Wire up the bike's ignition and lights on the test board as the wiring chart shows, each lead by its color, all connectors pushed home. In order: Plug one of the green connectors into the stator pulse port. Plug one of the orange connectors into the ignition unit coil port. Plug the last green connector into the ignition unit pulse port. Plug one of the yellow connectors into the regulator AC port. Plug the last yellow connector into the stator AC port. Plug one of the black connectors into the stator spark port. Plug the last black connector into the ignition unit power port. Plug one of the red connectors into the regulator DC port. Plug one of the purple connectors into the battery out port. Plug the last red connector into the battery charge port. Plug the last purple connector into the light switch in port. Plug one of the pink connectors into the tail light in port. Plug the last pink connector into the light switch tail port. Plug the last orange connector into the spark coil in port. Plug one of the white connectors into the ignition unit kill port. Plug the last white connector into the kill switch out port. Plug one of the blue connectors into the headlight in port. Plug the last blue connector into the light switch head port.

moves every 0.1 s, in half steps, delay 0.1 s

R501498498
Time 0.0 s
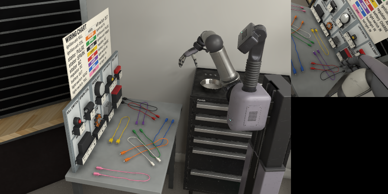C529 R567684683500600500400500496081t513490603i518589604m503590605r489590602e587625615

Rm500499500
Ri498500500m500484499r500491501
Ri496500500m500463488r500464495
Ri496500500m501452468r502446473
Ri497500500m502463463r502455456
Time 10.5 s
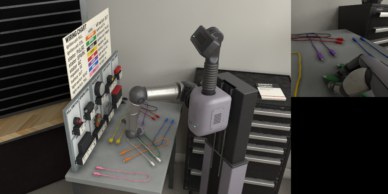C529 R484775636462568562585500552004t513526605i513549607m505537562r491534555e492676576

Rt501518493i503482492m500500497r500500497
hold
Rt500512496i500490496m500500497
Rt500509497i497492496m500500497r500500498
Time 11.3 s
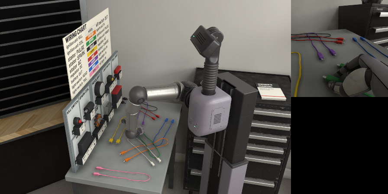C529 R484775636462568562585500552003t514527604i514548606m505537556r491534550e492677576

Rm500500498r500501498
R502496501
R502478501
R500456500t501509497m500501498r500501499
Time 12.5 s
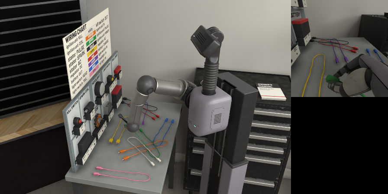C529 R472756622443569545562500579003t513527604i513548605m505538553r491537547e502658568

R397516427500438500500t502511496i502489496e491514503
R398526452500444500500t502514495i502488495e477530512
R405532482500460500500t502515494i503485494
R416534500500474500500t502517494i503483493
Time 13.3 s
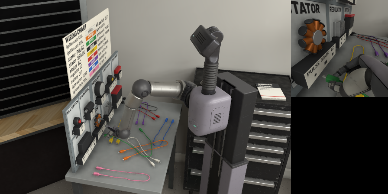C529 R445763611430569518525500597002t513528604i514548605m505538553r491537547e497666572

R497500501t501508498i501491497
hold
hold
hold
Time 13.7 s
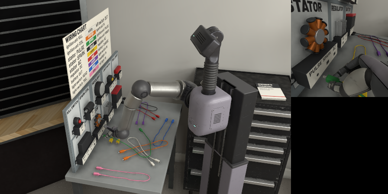C529 R444764611430569518525500597003t513527604i513548606m505538552r491537547e496667573

R493496502499496497500
R486496504497494495500
R484496505497494495500
R486496504
R491496501
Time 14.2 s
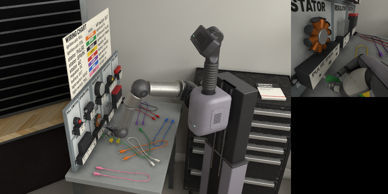C529 R442764612431571516523500597003t513527604i513548606m505538552r491537547e495666574

R491496501
R491498501
R491498501
hold
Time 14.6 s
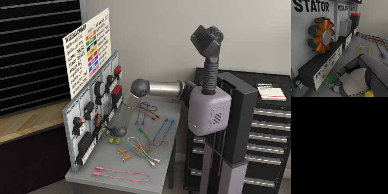C529 R440764612432571515522500597003t513527604i513548606m505538552r491537547e495666575

R496498501t502511496i502489496
Rt502513496i502487495
Rt503515495i503485494
Rt503517494i503483493
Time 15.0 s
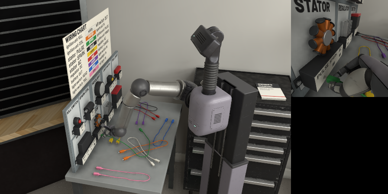C529 R440763612432571515522500597003t513528604i513548606m505538552r491537547e495666576

Rt504518493i504482492
Rt504519493i503481491
R497500497500502500500t505528487i506472485m500500501r500499501
R497500497500504500500t506534481i508467478
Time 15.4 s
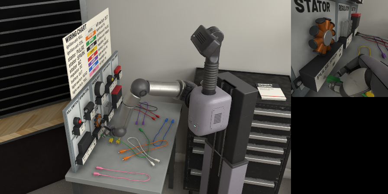C529 R440763612432571515522500597002t513528604i513548605m505538552r491537547e495666576

R493500496500508500500t506535480i508466478
R491500495500508500500t506535480i508465477
R487500494500510500500m500500499r500501499
R485502495500510500500
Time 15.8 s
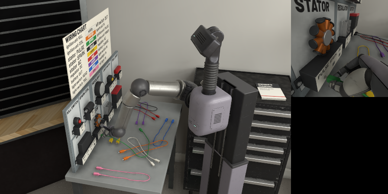C529 R439763612432572518526500597001t513529604i513548605m506538553r491536548e494667576

R485502495500508500500
R488502498500506500500
hold
R490500499
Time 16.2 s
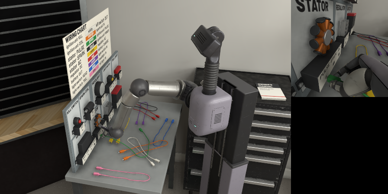C529 R439764612434572521530500595001t512530603i513548606m506538552r491537547e493668578

hold
hold
R486502498500502500500
R482502496500508500500
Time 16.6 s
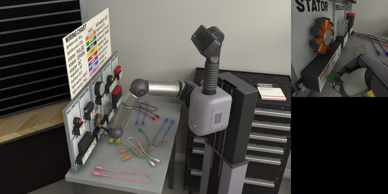C529 R439764612434572521531500595001t512530603i513548606m506538552r491537547e493668578

R480502498499510502500
R478502497499508502500
Rt508533481
R480502498500502500500
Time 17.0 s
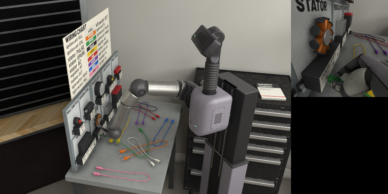C529 R438764612435572525536500593000t511530603i513549606m506538552r491537547e492669579

hold
hold
R486502498t509532482i509463476
hold
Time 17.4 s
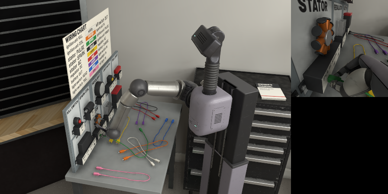C529 R437764612436572526537500593000t511531603i513549606m506538552r491537547e492669580

Rt506525488i506470484
R492502499t502509497i502489496
R497502501t500499500i500501500
R501502503t500498500i500502500
R508500502t501496500i500502499
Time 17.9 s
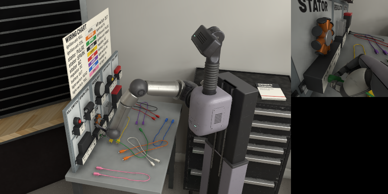C529 R437764612435572525537500593001t511531603i513551606m506538552r491537547e492669580

R518486497t501496500i500503499
R528468490501496503500t501489501i499510499m500499504r500499504
R540454481501486503500t501490501i500508500
R550454470501470503500t501494501i500505500m500499507r500497506
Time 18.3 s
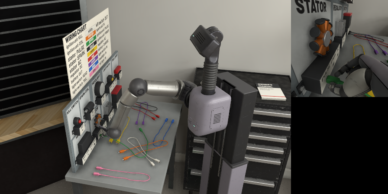C529 R438762612435572525536500593009t512525603i513555605m506538553r491536547e493667579

R554478456501454503500m500499506r500498505
R557508447501440503500m500500505e542494429
R563538441501434503500r500500503e523518447
R571550441501434504500i500499500m500500502e502530475
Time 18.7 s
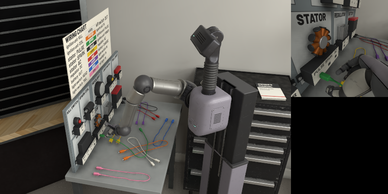C529 R446758605430570511516500599017t512519604i513560605m506536561r491534554e500660571

R591536454499436504500e497522491
R608512470497440503500e497512495
R617494483497444503500e491508508
R614490486497450501500e488518511
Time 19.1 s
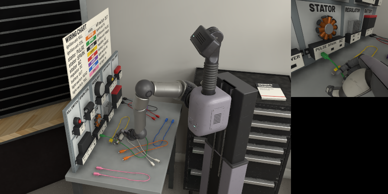C529 R459764598429569487481499598017t513519604i513560605m506536562r491534555e500664567

R588504488497456501500
R557518487497462501500
R527526488
R507526490498486499500
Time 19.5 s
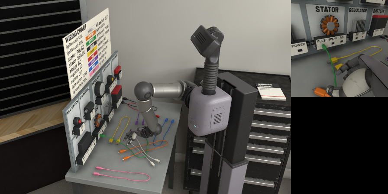C529 R474764595434568468456500590016t513519604i513560605m506536562r491534555e498668568

R498518493
R499508497500498500500
hold
R500500500
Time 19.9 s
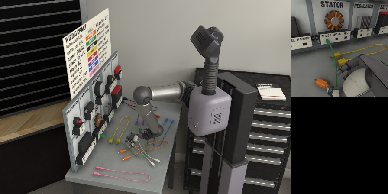C529 R475767594436568464451500587016t513519604i513560605m506536562r491534555e497672567

hold
hold
R494496494
R485492489
R470492482
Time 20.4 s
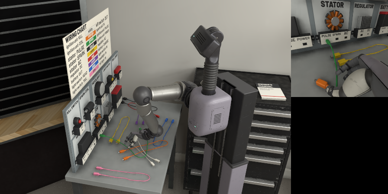C529 R474767594436568464451500587016t513519604i513560605m506536562r491534555e497672567

R464498480500498500500
R468514481
R478528489
R490536493
